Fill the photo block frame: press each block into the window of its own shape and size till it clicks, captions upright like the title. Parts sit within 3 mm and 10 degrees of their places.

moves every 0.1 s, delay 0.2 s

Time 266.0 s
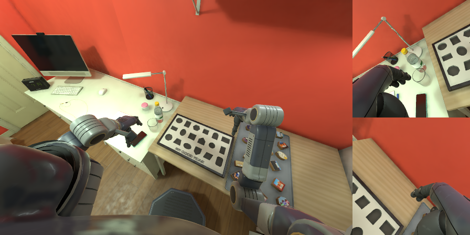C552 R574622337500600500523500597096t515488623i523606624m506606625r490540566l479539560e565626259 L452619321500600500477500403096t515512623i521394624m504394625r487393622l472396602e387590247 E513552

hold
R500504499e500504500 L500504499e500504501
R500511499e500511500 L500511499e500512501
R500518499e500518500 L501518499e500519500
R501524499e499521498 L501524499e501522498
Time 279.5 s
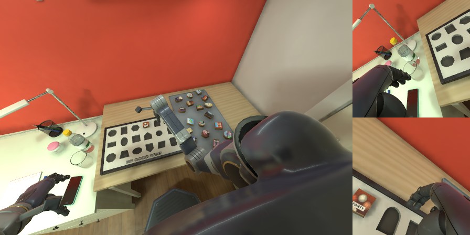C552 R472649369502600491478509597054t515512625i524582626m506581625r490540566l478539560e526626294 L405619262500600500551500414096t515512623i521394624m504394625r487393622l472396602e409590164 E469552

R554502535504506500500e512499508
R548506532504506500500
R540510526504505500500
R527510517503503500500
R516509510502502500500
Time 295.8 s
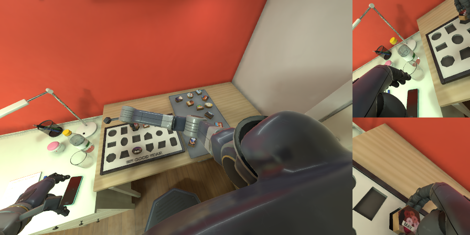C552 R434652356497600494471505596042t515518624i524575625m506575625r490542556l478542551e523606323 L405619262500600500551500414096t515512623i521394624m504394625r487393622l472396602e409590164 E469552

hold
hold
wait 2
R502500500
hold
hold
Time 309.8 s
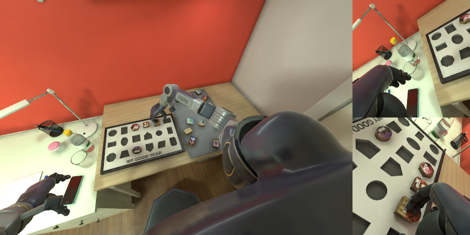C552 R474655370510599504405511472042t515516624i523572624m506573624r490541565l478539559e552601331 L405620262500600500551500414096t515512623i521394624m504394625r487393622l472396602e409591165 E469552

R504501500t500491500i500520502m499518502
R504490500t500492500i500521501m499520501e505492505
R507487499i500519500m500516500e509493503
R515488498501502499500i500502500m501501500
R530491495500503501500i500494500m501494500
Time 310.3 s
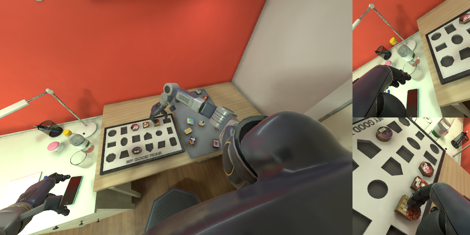C552 R475653369512599504405513471064t515510624i524589626m506589626r490540566l478539560e553599331 L405619262500600500551500414096t515512623i521394624m504394625r487393622l472396602e409590164 E469552

R544494495499504502500i500491500m500492500
R555497496499506503500
R561499496499507503500m500498500e540510470
R563499496499506502500e537507468
R562499495499506502500e531507467
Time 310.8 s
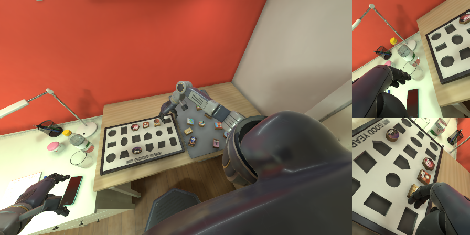C552 R494649368510599503403510478064t515508624i524587625m506587625r490540566l478539560e568603322 L405619262500600500551500414096t515512623i521394624m504394625r487393622l472396602e409590164 E469552

R562500494499506503500e527506466
R562500495499506503500e523504467
R563500496499507502500e519502470
R563500495499507502500e517500473
R562501495500506503500e515498476
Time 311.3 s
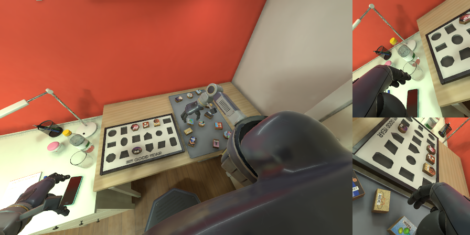C552 R525649365505600501401505489063t515508624i524586625m506586625r490540566l478539560e585607303 L405619262500600500551500414096t515512623i521394624m504394625r487393622l472396602e409590164 E469552

R561502495500506503500e513496480
R555506495500506502500e510496486
R546509496500505501500e508497491
R532510497500503501500
R518510499500502500500
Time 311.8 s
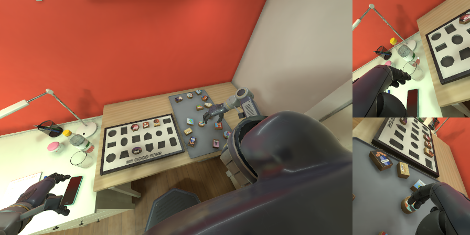C552 R562650363498600501400498503063t515508624i524586625m506586625r490540566l478539560e593606291 L405620262500600500551500414096t515512623i521394624m504394625r487393622l472396602e408591164 E469552

R507506499
hold
R500500499500500500500
hold
R500499499
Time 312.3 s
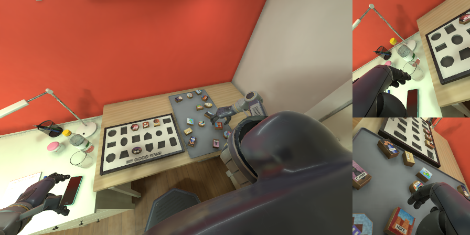C552 R571654362498600501400498506063t515508624i524586625m506586625r490540566l478539560e594605289 L405619262500600500551500414096t515512623i521394624m504394625r487393622l472396602e408590164 E469552

R500501499t500504500i500496500m500496500
R501510498t500505500i500495500m500495500
R502518497500501500500t500505500i500495500m500495500
R502514498t500505500i500495500m500495500
Rt500504500i500495500m500495500
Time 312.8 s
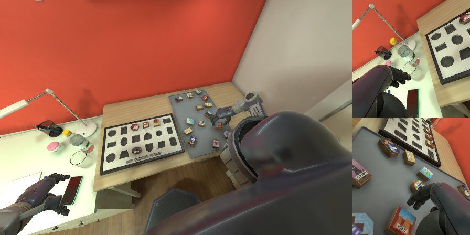C552 R571656362498600500400497507057t515511624i524583625m506583625r490540566l478539560e593606289 L405619262500600500551500414096t515512623i521394624m504394625r487393622l472396602e408590164 E469552

Rt500504500i500495500m500495500
Rt500504500i500495500m500495500
Rt500499500i500495500m500495500
R500497499t500508499m500496499
R500489499t502526495i499490498m500490497r500500498l501500498
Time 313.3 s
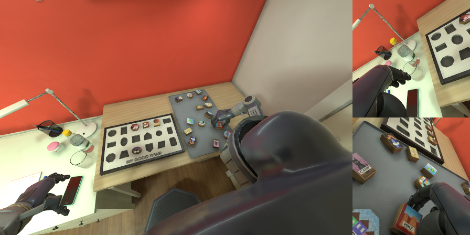C552 R572660362498600500400498507046t515515624i524576626m506576626r490540566l478539560e593607289 L405619262500600500551500414096t515512623i521394624m504394625r487393622l472396602e408590164 E469552

R499480499t504542487i498483495m499483493r500500497
R493477497500502500500t504543484i498480494m499480492l501500497
R486479496500504500500t504544484i498477494m499478492r500500497e502499494
R472485494499507500500r500500497l501500498e497505490
R460490492499511499500l501500498e490514486
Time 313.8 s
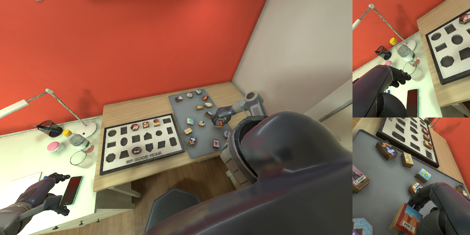C552 R570652361498600501400498509042t515518624i523575625m506575625r490540563l479539557e593607288 L405619262500600500551500414096t515512623i521394624m504394625r487393622l472396602e408590164 E469552

R449495490499513500500r500500497l500500498e483520484
R442498489499515500500e479522484
R440499488499516500500t504544483r500501497l500500498e476522486
R440499488499516500500
R440499488499516500500
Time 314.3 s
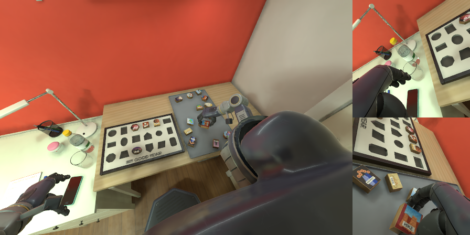C552 R547649358499600499404499529041t515518624i524574625m506574625r490540559l479539554e587614281 L405620262500600500551500414096t515512623i521394624m504394625r487393622l472396602e408591164 E469552

R440499488499516500500r500501498l500501499
R441499489499516500500
R441499489499515500500
R441499489499515500500r499501499l500501499
R442500488499516500500
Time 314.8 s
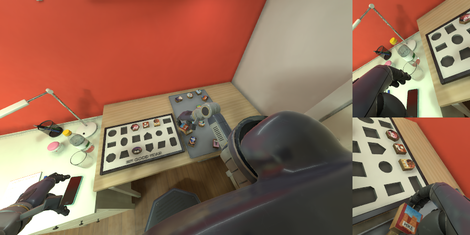C552 R510648351499600497420501560041t515518624i524574625m506574625r490542556l478540552e571625277 L405619262500600500551500414096t515512623i521394624m504394625r487393622l472396602e409590164 E469552

R446500489500515500500e483502520
R450499490500514501500e488497530
R452499491499514501500e484495536
R451500491499514501500e478493539
R449500491500513501500e470490540
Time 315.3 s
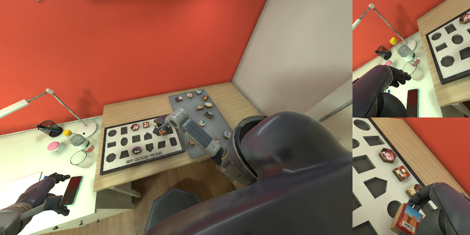C552 R480648345498600495439502579041t515518624i524574625m506574625r490542556l478541551e559627287 L405619262500600500551500414096t515512623i521394624m504394625r487393622l472396602e409590164 E469552

R446500490500514501500e461487540
R445501488499514501500e454484535
R450503488499513501500e453485525
R458506490500511501500e458487515
R472507493500508501500
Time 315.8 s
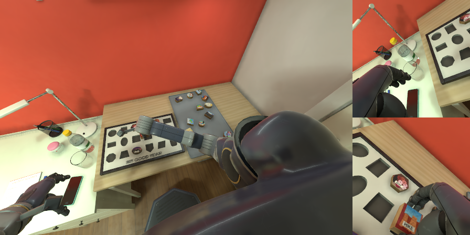C552 R450649340497600494462504593041t515518624i524574625m506574625r490542556l478541551e540621308 L405620262500600500551500414096t515512623i521394624m504394625r487393622l472396602e409591164 E469552

R485506496500504501500
R495504498500502501500
hold
hold
R501499500
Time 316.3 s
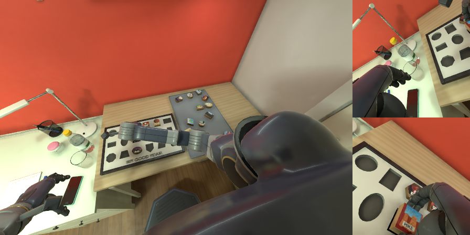C552 R439652337496600495473504596041t515518624i524574625m506574625r490542556l478541551e527617312 L405619262500600500551500414096t515512623i521394624m504394625r487393622l472396602e409590164 E469552

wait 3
R502499500
hold
hold
R501501500
R501506500499499501500t504537488i498481495m500482494r500501500
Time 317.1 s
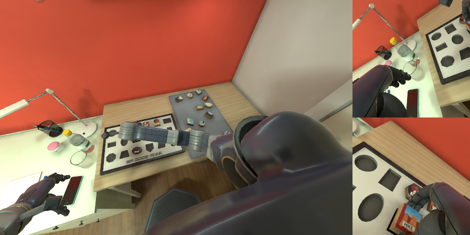C552 R439652337495600495473504596041t515518624i524574625m506574625r490542556l478541551e527617312 L405619262500600500551500414096t515512623i521394624m504394625r487393622l472396602e409590164 E469552

R501511500t503531491i498484496m500485495
R502510500t502527493i499486497m500487496
R502506501t502524495i499487498m500488497l500501500
R502503502t502522495i499489498m500489497
R502501502501499500500t502520496m499490498
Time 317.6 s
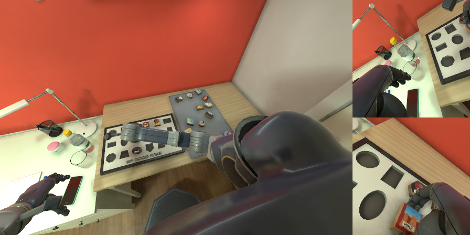C552 R439656338495600494472505596042t515517624i524575625m507575625r490543556l478541551e528618311 L405619262500600500551500414096t515512623i521394624m504394625r487393622l472396602e409590164 E469552

R502500502502499499500t502519496i499490498m499491498
R502501501504500498500t501518497
R501501499505500498500i499491499m500492498
R501502499504500498500t501518497i499492499
R501501499503500498500m500493498
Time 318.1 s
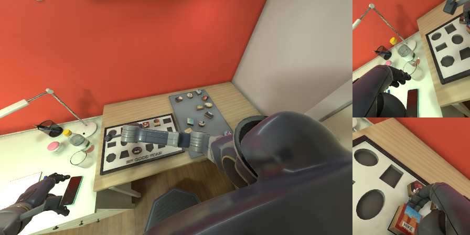C552 R440657339497600498471501596043t516516624i524574625m506574626r490543556l478542551e528618311 L405619262500600500551500414096t515512623i521394624m504394625r487393622l472396602e409590164 E469552

hold
Rt500517497
hold
Rt500513498i499494499m500495499
R502501500t500504500i500498500m500498500
Rt500499500i500501500m500501500
Rt500498500i500502500m500502500
R501499500t500497500i500503500m500503500
R501492499t500496500i500504500m500504500
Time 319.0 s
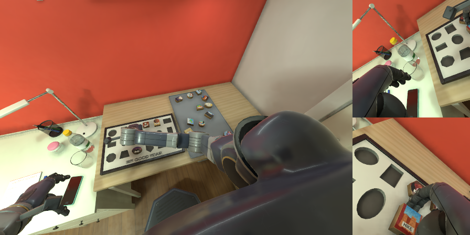C552 R440658339499600501471498596046t516515625i524575626m507575626r490543556l478542551e527618311 L405619262500600500551500414096t515512623i521394624m504394625r487393622l472396602e409590164 E469552

R501485498499500500500t499496500i500505500m500505500r500498504l501498503
R503485492496500499500t499499500r500499503l501497504
R505489486493500498500t499501500r500498507l500499503
R505494482491500497500r500499504l501498503e496497503
R505499482491500497500r500500504l501498503e496497502
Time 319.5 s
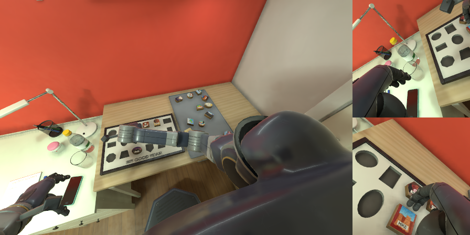C552 R440653336500600497471503596055t515511625i524581626m507581626r490542559l478540554e526617312 L405619262500600500551500414096t515512623i521394624m504394625r487393622l472396602e409590164 E469552

R504504489494500498500r500500502l501499503
R503508496498500499500r500500502
R502513499r500500502
R502517499m500501500r500500502l500500501
R502517498r500499501l500500501
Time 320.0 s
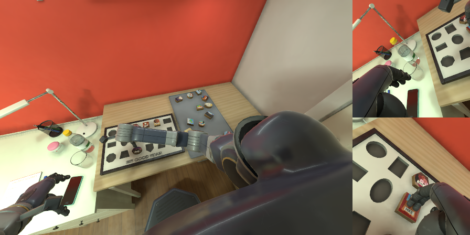C552 R442654330503599488471513595053t515512625i524580626m507580625r490541564l479539558e525617312 L405620262500600500551500414096t515512623i521394624m504394625r487393622l472396602e409591164 E469552

R503516498
Ri501504501m500505501
Ri501505501
R503513497t500499500i501508501m500509502
R503502497i501509501m500510502
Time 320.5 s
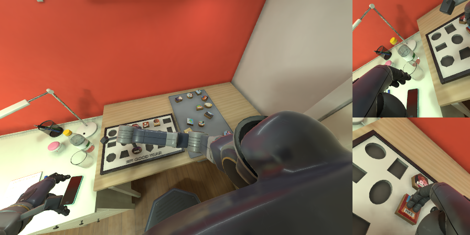C552 R441655332501600490471510595051t515512625i523578625m506578624r490540566l478539559e525618312 L405620262500600500551500414096t515512623i521394624m504394625r487393622l472396602e409591165 E469552

R503490498i501510501m500510502
R507487503498501499500t500499500m500507501
R514488506499503500500i500499500m500499500
R528492511500505500500i500496500m500496499e518504500
R539494516502507500500e527508495
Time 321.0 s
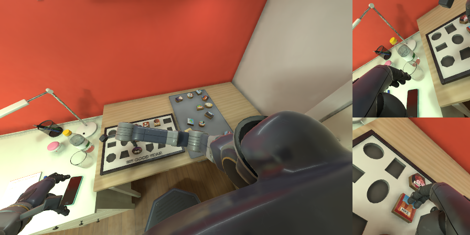C552 R444651331503599488473513595062t515511625i524588626m506588626r490540566l478539559e526617311 L405620262500600500551500414096t515512623i521394624m504394625r487393622l472396602e409590164 E469552

R548497522503509500500i500498500e533512487
R553499524503510500500m500499500e535513481
R555499525503510500500e533513476
R555499525503511500500e529512473
R555500525503511500500e523510471
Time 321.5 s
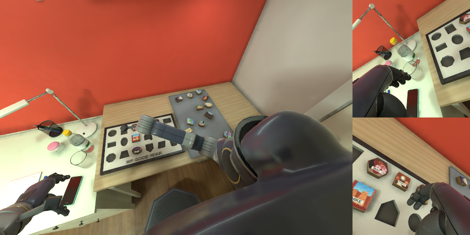C552 R467649342501600491488509599058t515511625i524584626m506584625r490540566l479539559e541622306 L405619262500600500551500414096t515512623i521394624m504394625r487393622l472396602e409590164 E469552

R555500525503511500500e518509470
R554500525503510499500
R554500525503510499500
R555501525503511499500
R554503524503511499500
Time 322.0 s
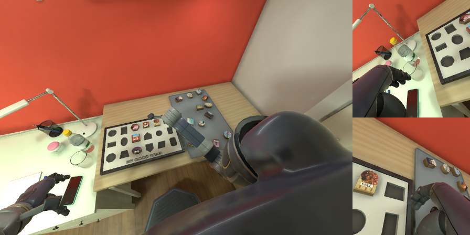C552 R497648357499600497508504600058t515511625i524584626m506583625r490540566l478539559e552628290 L405619262500600500551500414096t515512623i521394624m504394625r487393622l472396602e409590164 E469552

R548506521503509499500e502502485
R540509518503508499500e502501489
R528511512502506499500e500501492
R516510507501503499500
R507506503
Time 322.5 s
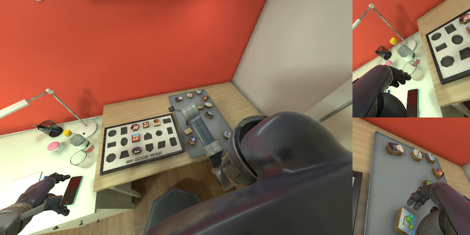C552 R523652369500600502526498597058t515511625i524584626m506583625r490540566l478539559e554630280 L405619262500600500551500414096t515512623i521394624m504394625r487393622l472396602e409590164 E469552

R502502500501501500500
hold
hold
hold
hold
